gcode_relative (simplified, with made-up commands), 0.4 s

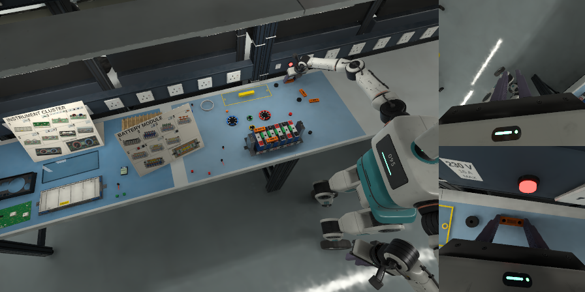R 328 -834 769, 9 -35 -93, -97 -26 0, 65. L 334 341 1064, 0 0 -100, 88 -48 0, 22. Base. Camera 791 388 2004, 3 -48 -87, -100 0 -3

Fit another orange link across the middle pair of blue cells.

T1 G91 G1 X5.5 Y12.4 Z35.2 A0.0 B0.0 C0.0 S54.0
